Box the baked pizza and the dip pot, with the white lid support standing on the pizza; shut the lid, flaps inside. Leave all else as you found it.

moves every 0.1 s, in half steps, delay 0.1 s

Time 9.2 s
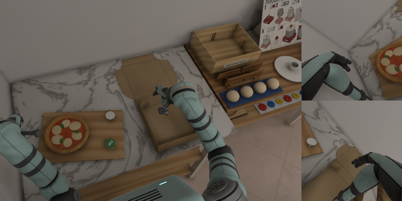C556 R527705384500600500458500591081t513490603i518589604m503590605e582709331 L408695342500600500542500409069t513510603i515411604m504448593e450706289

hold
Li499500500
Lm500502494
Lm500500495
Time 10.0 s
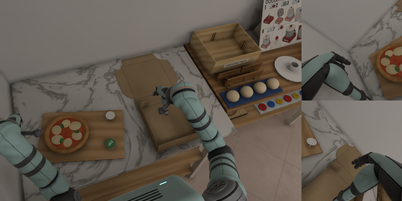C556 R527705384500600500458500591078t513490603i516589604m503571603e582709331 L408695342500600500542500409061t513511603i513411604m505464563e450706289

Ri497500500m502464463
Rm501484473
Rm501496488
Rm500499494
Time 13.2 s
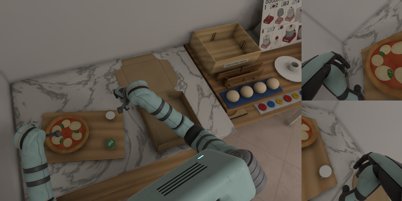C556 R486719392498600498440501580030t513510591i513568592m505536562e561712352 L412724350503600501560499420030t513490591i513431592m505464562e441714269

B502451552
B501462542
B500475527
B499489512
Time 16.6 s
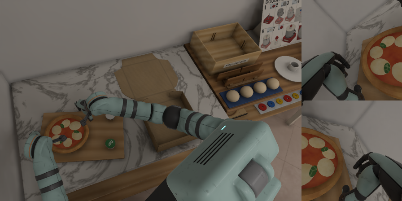C556 R447735384497600497428500570030t513510591i513568592m505536562e540702366 L412735348504600504572500430030t513490591i513431592m505464562e457713266

R504550501 L504552498
R504548501 L504546501
R503540500 L504540498
R501530499 L503532497
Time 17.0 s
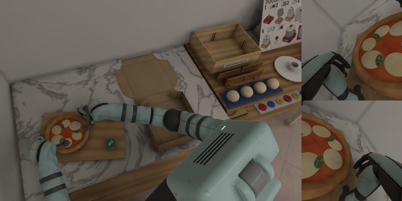C556 R448748385497600496428500570030t513510591i513568592m505536562e541705364 L413747349504600504572500430030t513490591i513431592m505464562e459716264

R503516497 L501516499
hold
L503496500
R503496500
hold
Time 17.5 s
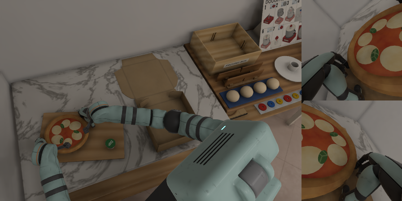C556 R448750385497600497428500570030t513510591i513568592m505536562e541705364 L413750349504600504572500430030t513490591i513431592m505464562e460716264

L501496499
R498496496 L504496501
R494496489 L512496508
R490496485 L516494512
R490492488 L513492512
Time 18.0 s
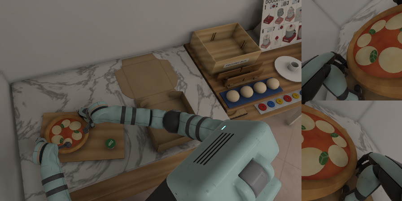C556 R446750383497600496428500570030t513510591i513568592m505536562e539705363 L414750350504600504572500430030t513490591i513431592m505464562e460716265

R493486490 L509488508
R497478494 L506480503
R500464494 L507464501e487488502
R501448496 L507446501500500500500e482484505
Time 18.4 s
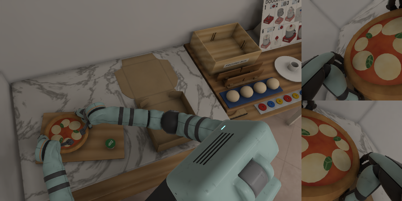C556 R445748382497600496429500570030t513510591i513568592m505536562e538704362 L415748351504600504572500430030t512490591i513431592m505464562e461716266

R500438494 L506438500
R501436496 L504438501t501500500
R500448497 L504450501
R500474497 L504474501i500501499
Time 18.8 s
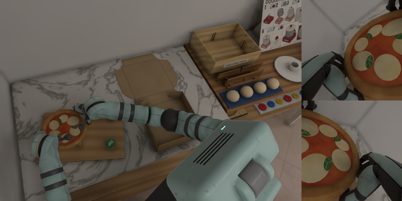C556 R445736382497600496429500570030t512510591i513568592m505536562e538703364 L415736351504600504572500431030t512490591i513431592m505464562e458713267

Rt501500499 L504490501t500498500i500502499
Lt501494500i501506499m500500498
Lt501492499i501508499m500500497
Ri500501499 Lt501496499i501504499 B500498496
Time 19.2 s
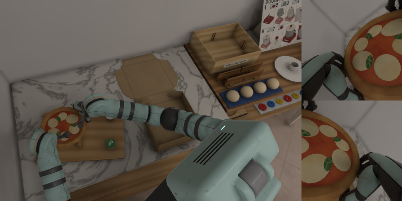C556 R445734382497600496429500570029t513510591i513568592m505536562e537702364 L416734351504600504572500431026t513487591i513434591m505464561e458713268

Lt500500499i500501500m500500497 B501494485
Lt500503500i500498500 B502488470
Lm500500497 B502482456
Rt501499500 Li500498500m500500499 B502476445
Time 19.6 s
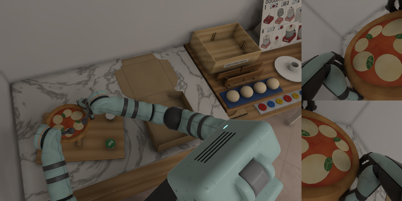C556 R454734391497600497433500574030t513510591i513569591m505536562e548702369 L423734362504600504568500426024t513486590i513435591m505464558e461713280

Ri500500501 Lt501502500 B502473436
Rm500501501 Lm500500502 B503471431
Ri500499501 Lt500502500i500499500 B503471431
Lm500500502 B502473435
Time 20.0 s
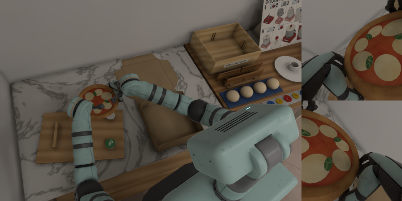C556 R488734417496600497449500586031t513510591i513569591m505537563e576702377 L452734396505600503552500414027t513488590i513433591m505464558e473713307

Lm500500502 B502477443
B502481454
B501486467
Ri500500499m500499499 Lm500500501 B501492482
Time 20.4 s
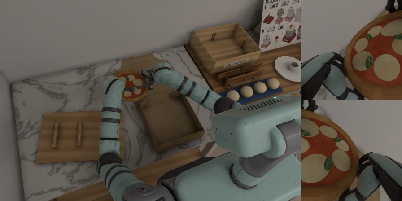C556 R517734432495600498463500593031t513510591i513569592m505537563e594702378 L478733416505600502538500408028t513489591i513432591m505464560e482713322

hold
Rt500500499
hold
hold
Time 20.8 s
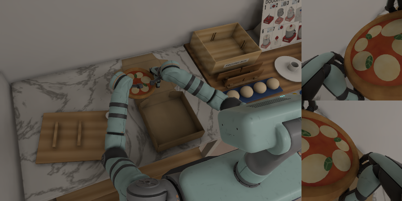C556 R523734434495600498466500594030t513510591i513569591m505536562e598702378 L483734419505600502535500406028t513489591i513432591m505464561e485713326

hold
hold
R523496480e525510502 L521496479e501510490
R540496460t500499500i500499501e546528494 L540496460e497518476
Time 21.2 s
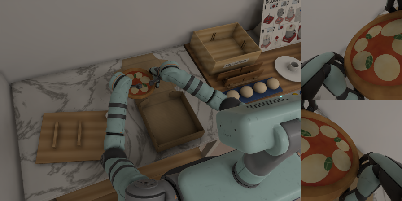C556 R522734434496600498466500594030t513510591i513569591m505536562e598702378 L483734419505600502535500406028t513489591i513432591m505464561e485713326

R549496451e549536484 L551496451e503524471
R552496447e548538480 L554496448500500500500e513526473
R554496448 L556496449e506520475
R554496450 L556498451e503518476
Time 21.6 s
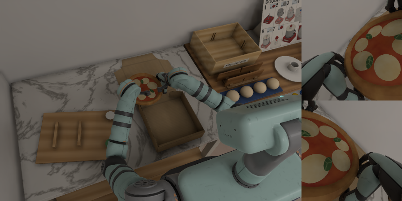C556 R534734423495600499465500594030t513509591i513568592m505536562e612712374 L494733408505600503535501406029t513489590i513432591m505464561e486719318

R552498449 L554498450e510518476
R552498447 L554498450e505514478
R554496448i500500499 L554496448e509514480
R552496447498498499500t500501499 L554496448e510514480
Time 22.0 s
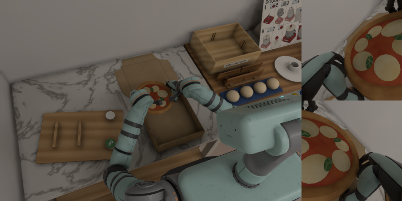C556 R545734413495600499465500594030t513509591i513568592m505536562e622719367 L506734398505600503535501406029t513489590i513432591m505464561e488723312

R552496447i500501499 L556498449498498499500e507510483
R552498447 L554498450e504508487
R552502449t501500500 L554502450e505508485
R549510452 L551510451e512512481
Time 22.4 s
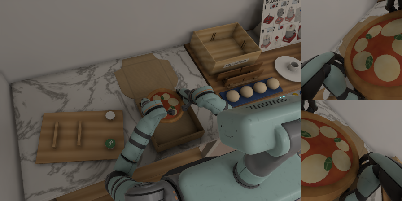C556 R556733403495600498465500594029t512511590i513569591m505536562e630722361 L516733388505600502536501407029t512489590i513432591m505464561e489725309

R537528463 L537528463
R521546475i500500501 L522548478e503514471
R509554486t501499500 L508554488e494510473
R503552490i500499501 L502552492
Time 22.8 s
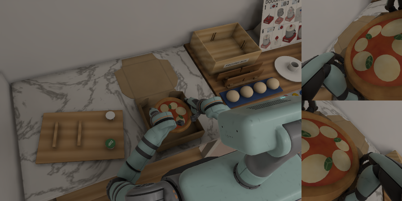C556 R564742395495600498465500594030t513510591i513569591m505536562e641725353 L525742380505600502536500407029t512489590i513432591m505464561e490728302

R501540490 L503542490
R504530489 L504530489
R502520492 L502520492
R501514496 L501514496
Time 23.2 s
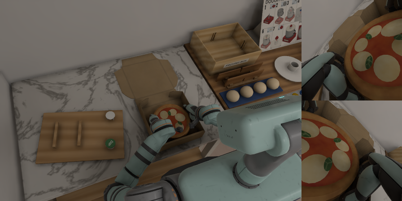C556 R564750394495600498465500594030t513510591i513569592m505536562e644726351 L525750379505600502536500407029t512489590i513432591m505464561e488729299

R501508498i500500499
hold
hold
L501496498
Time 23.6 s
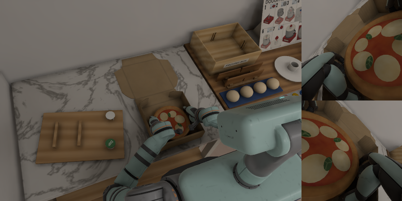C556 R564753393495600498465501594030t513510591i513569591m505536562e644726350 L525753378505600502536500407029t512489590i513432591m505464561e488729298

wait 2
R501494498501500498500t501495504i500506506 L501494498499500502500t501502503i500499503m500500501
R501492498503500497500t501488510i500514513 L499492497t501507510i499491511
R503490499t500484513i501518511 L497492497499500502500t501514513i499483513m500500501
R503496499t496484507i503515507 L497492497t500519509i500482508
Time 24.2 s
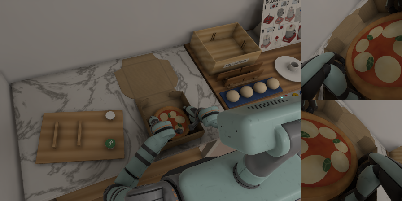C556 R565751393496600500465499594041t514502598i512574601m505536562e644725350 L525751378504600502536500407035t513493597i512429599m505464562e488729299

R503502503t498489501i503507501 L496500501t499517502i501483501
R503502503t502492498i500502500 L496502501t502513498
R504496501 L498496499t501507498i501499500
R503492497t503498499i498503499 L499492496
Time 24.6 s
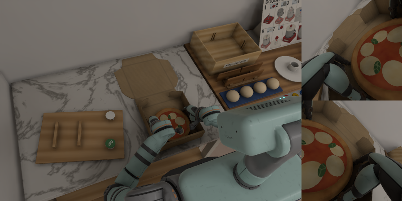C556 R565750394497600499465500594060t513489603i514587604m505536562e644726351 L524750378504600501536500407061t514512603i513413604m505464562e489729299

R501490496t500499500i498502499 L499492496t499499500
R501490498t498501501i499501500 L499492497t499498501
R501488498 L501488498t499498501
R499484497 L501484498
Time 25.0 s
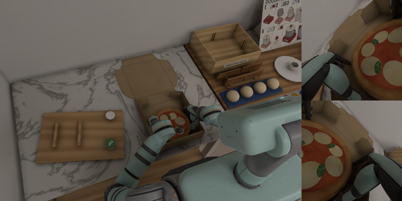C556 R565749394497600499465500594063t514488603i513590603m505536562e644726351 L524749378504600501536500407062t513512602i513411604m505464562e489729299

R498478499 L501478498e502496507
R499472497 L501472498t500499500
R499468497e490498512 L501468498
R499470497 L503470499
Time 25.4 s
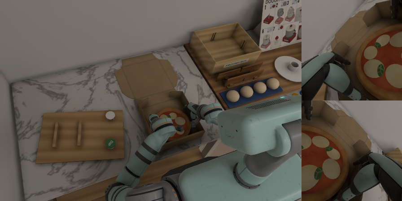C556 R565745394497600499465500594061t513489603i513589604m505536562e642725351 L524745378504600501536500407061t513511603i513411604m505464562e490729300

R501480498 L501480498
L501492498
hold
hold
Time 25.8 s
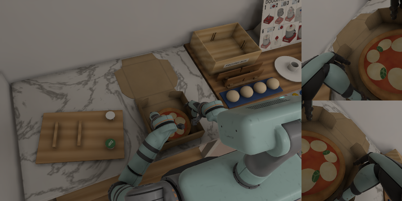C556 R565741394497600499465500594061t513489603i513589604m505536562e641726352 L525741378504600501536500407061t513510603i513411604m505464562e492729301

hold
hold
R500468500500498500500t500507502i500495502 L498468499t500491500i499505501e501494515
R498442508500494500500t500510499i500490499 L494440506502506501500t500487496i499510499e501488530
R494446540502480501500t500513494i500489497 L477444533504522501500t500484489i500512495e466472540
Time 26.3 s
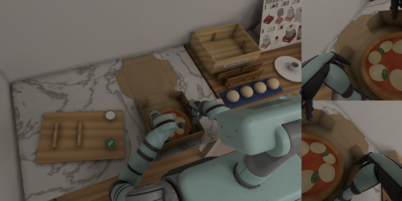C556 R565735394497600499463500593054t512494604i513584605m505536562e639725354 L524735379504600502534500406050t513503603i512417605m505464562e492728304

R489462574504464501500i500489490 L456462559504536501500t500487488i500513488e425454545
R486474592505454504500i500489488 L445476575506544500500t500494492i500511488e410444541
R486484598505450506500t496499492i500494492 L441486580506548500500t500496496i500503494e417442530
R488486599505450506500i500497495e503456549 L439488579508550501500i500501498e435442528
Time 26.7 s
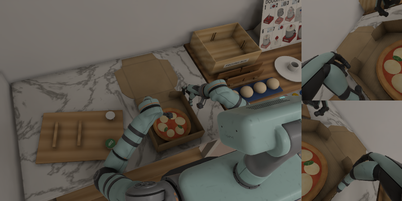C556 R562730411496600500439497579028t519512604i513570594m505536562e642717366 L515730392503600503508503400031t513491592i513431593m505464562e479720311

R488486597506450506500i500499498e487458546 L439486579509550499500t500495499i501504500e451446529
R488488597508450507500e474458548 L439486579509550499500t500500499i500501499
R489488601507450504500t498496489e457456549 L439488579508550501500t500495499i500504499
R489490601507450504500t499501493 L439488581508550501500t500501500i500499499
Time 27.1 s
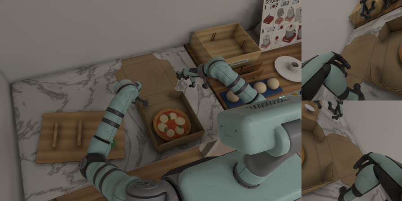C556 R559728433492600501414492550032t513507596i513568591m505536562e640707377 L502728410505600506470508405027t513488591i513433592m505464562e468708318

R488490599507452504500t500504495 L439490579508548501500
R487490586507458504500t500502500i500497500 L447490569508542501500
R490490566505466504500t501506501i501492499m500500498 L460490554506534500500
R495494534504480501500t500500499i500499500m500501500 L478494529504520499500t500501500
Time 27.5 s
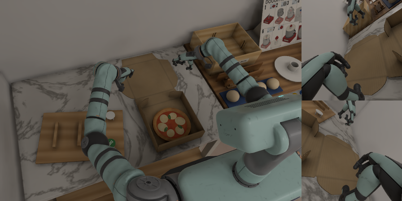C556 R556726453488599501402488518029t513510592i513567591m505536562e624694388 L490726427508599509440512421028t513488591i513432591m505464562e470695332

R500496506t500500498i499503500m500500501
hold
Ri500502500
hold
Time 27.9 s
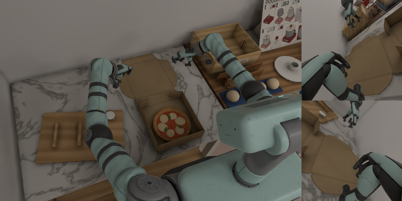C556 R556726456488599502402488512029t513511591i513568591m505536563e618689391 L488726429509599510436513425028t513489591i513432591m505464562e472691337

hold
hold
hold
hold
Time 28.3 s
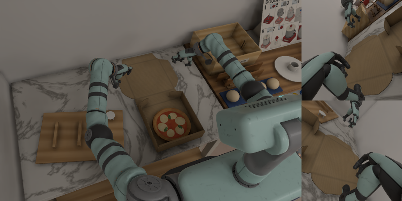C556 R556726456488599502402488512029t513511591i513567591m505536563e618689391 L488726430509599510436513425028t513489591i513432591m505464562e472691337

L499498496
R501508496e491510501 L499510497e506512506
R501526498e491532503 L501526498e504534508
R501544498e494550505 L503544499e500550506
R499550497498500499500e496556505 L500550500e498554506
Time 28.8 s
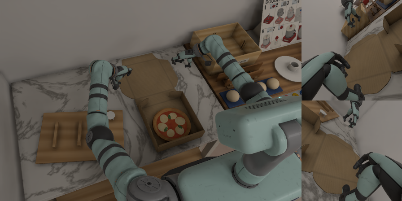C556 R556729456488599502402488512029t513511591i513567591m505536563e617692391 L488729429509599510436513425028t513489591i513432591m505464562e473694337

R501544498e498554506 L501544498e494552505
R501536498e504552508 L501534496e492550506
R501532496e506552508 L501532496e490548505
R501528496e508550509 L501530496e487546507
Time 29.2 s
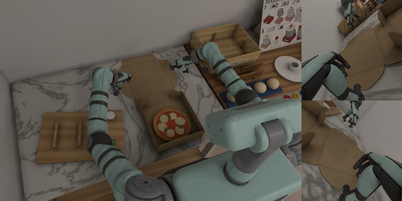C556 R556740456488599501401488512029t513511591i513567591m505536563e618705392 L488740430509599510436513425028t513489591i513432591m505464562e471707337

R501518496502498501500e511546512 L501518496e484542505
R501502496e509526511 L499502496e486522506
L501492496
hold
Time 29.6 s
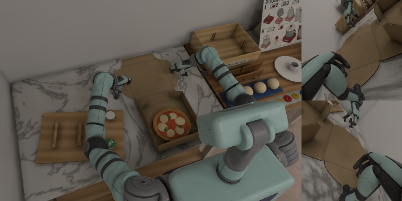C556 R556745456488599501401488511029t513511591i513567591m505536563e622715394 L488745430509599510436513424028t513489591i513432591m505464562e467716337

hold
hold
R495508509 L495510509
R490516518499500502500 L490516520
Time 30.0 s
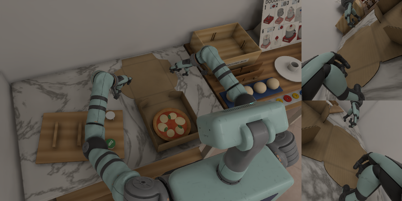C556 R556744456488599501401488511029t513511591i513567591m505536563e621714394 L488744429509599510436513425028t513489591i513432591m505464562e467716337

R489518522 L489518522
R492516518502498501500 L492516518
R495508509 L495508509
hold
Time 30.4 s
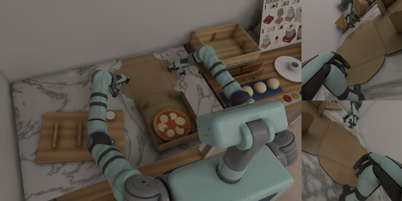C556 R554749461487599501401487511029t513511591i513567591m505536563e615711395 L486749434509599510436513425028t513489591i513432591m505464562e471713341

hold
hold
hold
hold
